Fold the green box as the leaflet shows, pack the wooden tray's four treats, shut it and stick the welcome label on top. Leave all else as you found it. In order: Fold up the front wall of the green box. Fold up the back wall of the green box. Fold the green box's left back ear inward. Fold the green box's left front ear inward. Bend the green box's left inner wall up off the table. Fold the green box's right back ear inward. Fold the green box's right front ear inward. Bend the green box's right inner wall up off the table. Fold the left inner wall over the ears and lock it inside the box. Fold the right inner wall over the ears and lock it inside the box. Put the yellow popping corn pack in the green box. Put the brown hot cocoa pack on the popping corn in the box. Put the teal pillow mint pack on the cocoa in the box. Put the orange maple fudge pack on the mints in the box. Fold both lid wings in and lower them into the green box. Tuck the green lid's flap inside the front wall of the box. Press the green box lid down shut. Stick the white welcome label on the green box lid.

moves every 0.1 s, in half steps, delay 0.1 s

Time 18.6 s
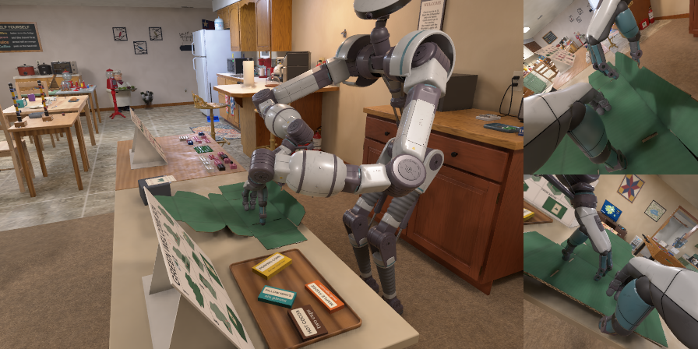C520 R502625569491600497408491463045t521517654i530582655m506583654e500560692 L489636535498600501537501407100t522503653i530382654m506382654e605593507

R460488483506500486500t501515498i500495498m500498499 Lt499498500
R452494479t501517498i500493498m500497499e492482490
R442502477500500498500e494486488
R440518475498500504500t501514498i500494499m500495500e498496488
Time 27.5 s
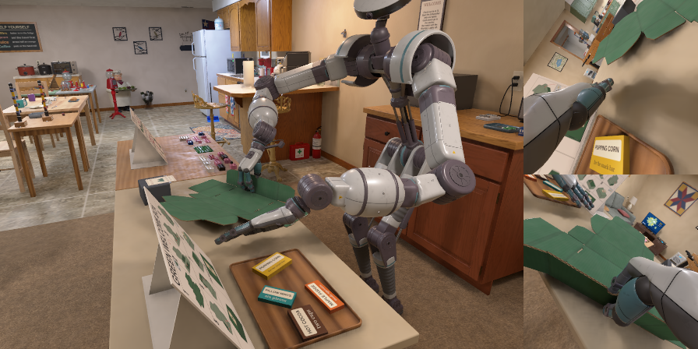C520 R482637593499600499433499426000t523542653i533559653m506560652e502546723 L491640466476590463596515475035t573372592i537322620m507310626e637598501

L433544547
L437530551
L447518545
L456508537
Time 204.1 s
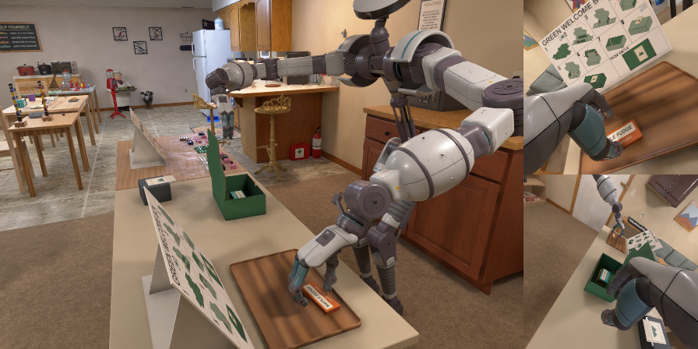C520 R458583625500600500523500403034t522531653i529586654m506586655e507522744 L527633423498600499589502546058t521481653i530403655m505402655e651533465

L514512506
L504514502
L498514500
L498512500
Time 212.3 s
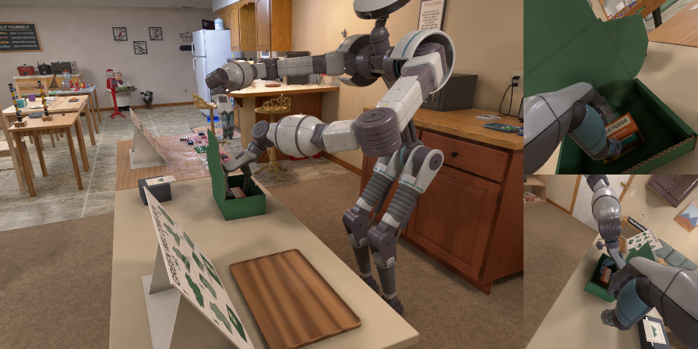C520 R458583625500600500523500403034t522531653i529586654m506586655e507522743 L470627565498600499595502531041t521478653i530417655m505417655e580554495

Lt500503500i500497500m500497500
Lt500505500i500492500m500492500
Lt500503500i500491500m500491500
Lt500500499
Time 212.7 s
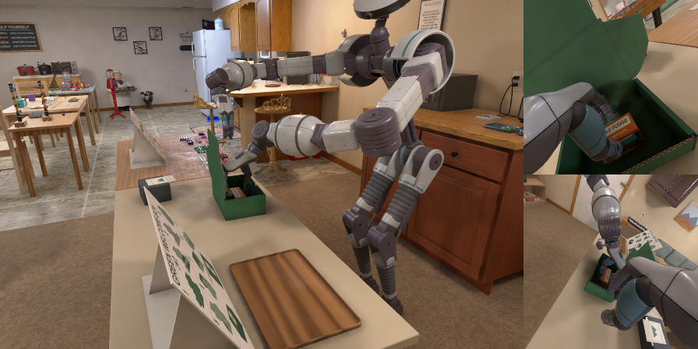C520 R458583625500600500523500403034t522531653i529586654m506586655e507522743 L470627565498600499595502531052t521482654i530410655m505410655e580554495

Lt500497500
Lt500497500
L500492500t500497500m501498500
L500454500
L502412500e496458484
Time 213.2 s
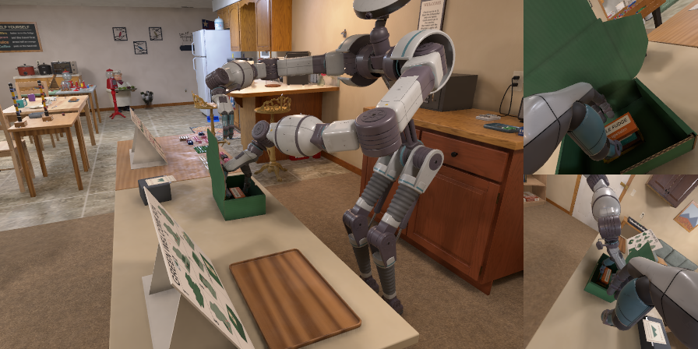C520 R458583625500600500523500403034t522531653i529586654m506586655e507522743 L470626565498600499595502531051t521478653i530407655m506407655e580553495

L510386500500502500500e498444476
L520390500500506500500m499500500e506444472
L526412486500518498500
L526436468500532498500t500499500i500502500m500502500
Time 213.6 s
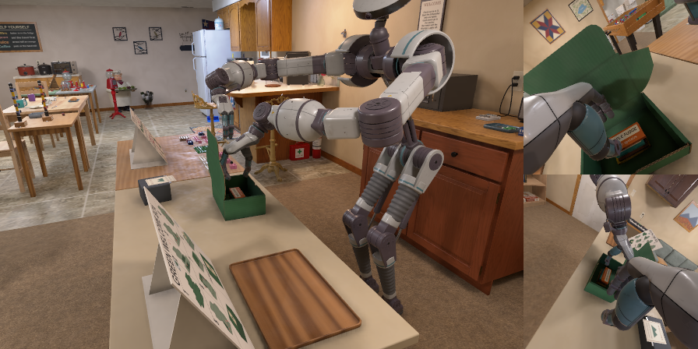C520 R458583625500600500523500403034t522531653i529586654m506586655e507522744 L472605565497600499596503529051t521478653i530407655m506406655e582542489

L525460456500540498500t500495500i500505500m500505500
L521472452500542498500i500505500m500505500
L519480452500540498500t500496500i500505500m500505500e557466461
L519480454502540498500t500496500m500504500e552466465
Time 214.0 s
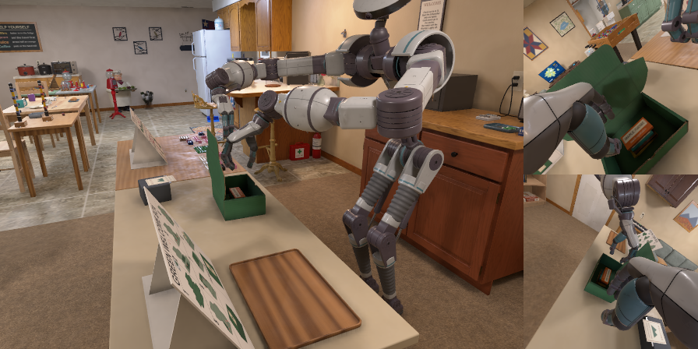C520 R458583624500600500523500403034t522531653i529586654m506586655e507522743 L477596557498600499600502502042t522474653i530412655m506411655e593535480

L519480454502540500500t500499500m500501500e550468469
L521480454502542500500t500495499i499504499m500502499
L519480452500542500500t500499500i499500500m500501500
L519480452500540498500t500498500i500501500m500501500
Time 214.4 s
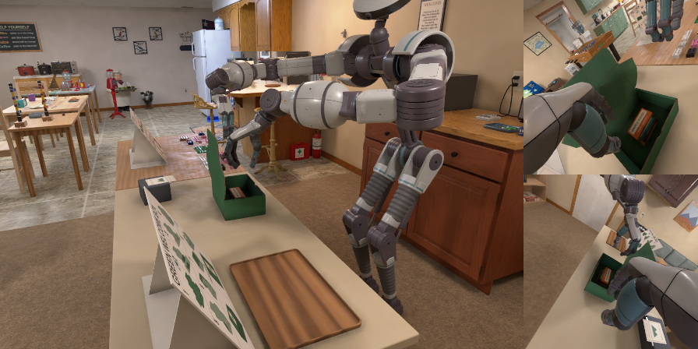C520 R458583625500600500523500403034t522531653i529586654m506586655e507522744 L481592548498600500596502474035t522470653i530416654m506414654e602529475

L519482452500540498500t500501500i500498500
L519480454500540498500
L519480454500540498500
L519478454500540498500
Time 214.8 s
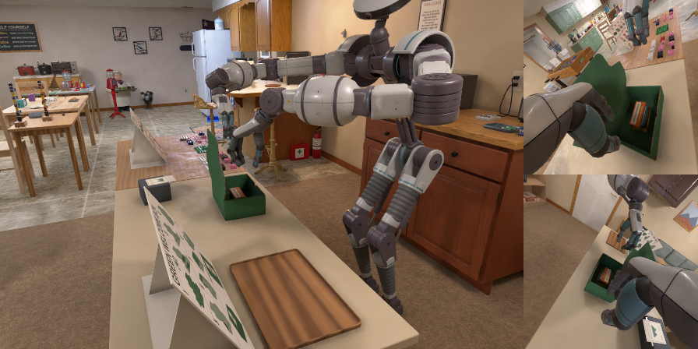C520 R458583625500600500523500403034t522531653i529586654m506586655e507522744 L485588538498600500585501448036t522470653i530414654m506414654e608527472

L521480452500540498500
L521480454500540498500
L519482454500540498500e500498500
L519480454500540498500e498494500
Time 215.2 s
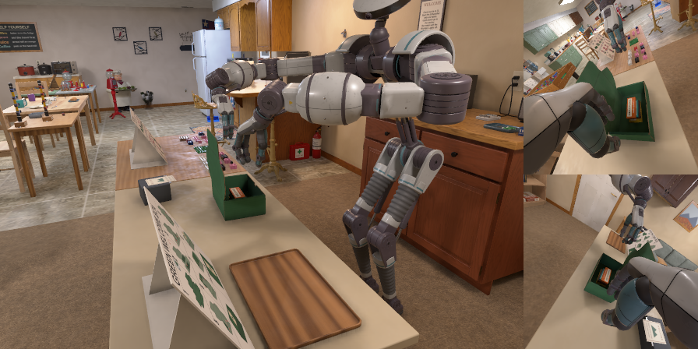C520 R458583625500600500523500403034t522531653i529586654m506586655e507522744 L489584529498600500567501426036t522471653i530414654m506414654e610527471

L519482456500542496500
L517482458500542496500
L506484464498540498500
L500488472496540500500
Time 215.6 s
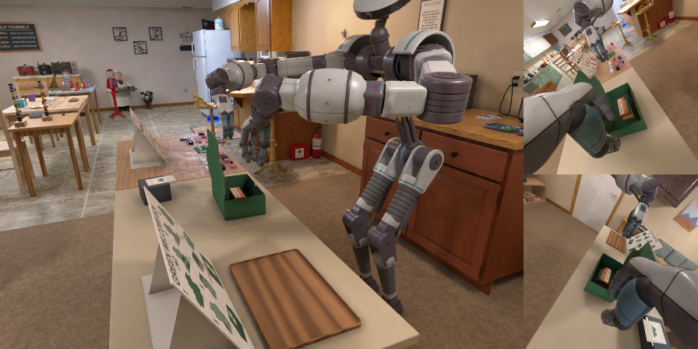C520 R458583625500600500523500403034t522531653i529586654m506586655e507522744 L492580520499600501543501410036t522471653i529414654m506414654e608527472

L490492480496540500500
L484494486496540500500e450492519
L476498492496540502500
L472498498496540504500
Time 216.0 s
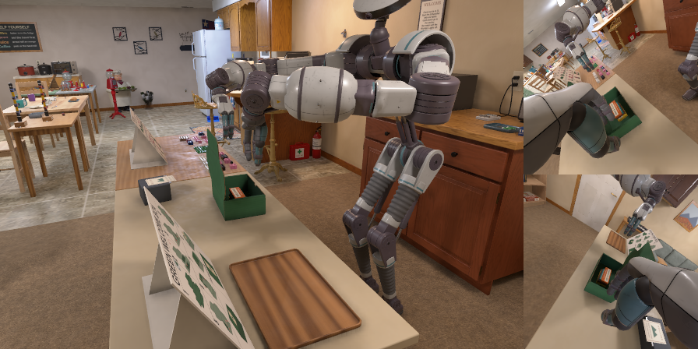C520 R458583625500600500523500403034t522531653i529586654m506586655e507522743 L490578516497600500517500401036t522471653i529414654m506414654e599526475

L468502500496540504500
L466500502496540504500
L466500502494540504500
L466500504494538504500
